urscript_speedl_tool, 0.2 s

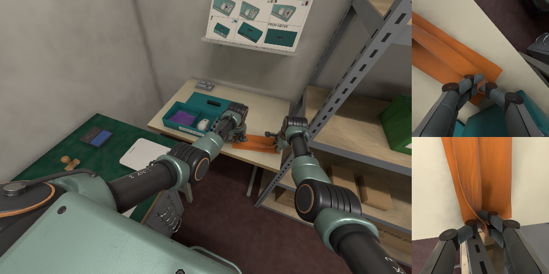R 358 665 490, 11 95 28, 25 -30 92, 0, tips 0 -2 145, 12 4 148, -12 5 147. L 162 666 534, 15 97 16, -93 20 -31, 0, tips 0 5 145, 12 -2 147, -12 -6 148. Base. Head 22 50. Camera 1490, 0 77 64, 100 0 0

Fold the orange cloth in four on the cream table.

speedl(in_tool([0.003, -0.005, 0.005, 0.00, 0.00, 0.00]), a=5) # right
rq_move(255) # right
set_thumb([0.000, 0.000, 0.000]) # right
set_index([0.000, 0.000, 0.000]) # right
set_middle([0.000, 0.000, 0.000]) # right
speedl(in_tool([0.006, 0.001, 0.007, 0.00, 0.00, 0.00]), a=5) # left
rq_move(255) # left
set_thumb([0.000, 0.000, 0.000]) # left
set_index([0.000, 0.000, 0.000]) # left
set_middle([0.000, 0.000, 0.000]) # left
set_base([0.000, 0.000, 0.00])
set_head([0.00, 0.00])
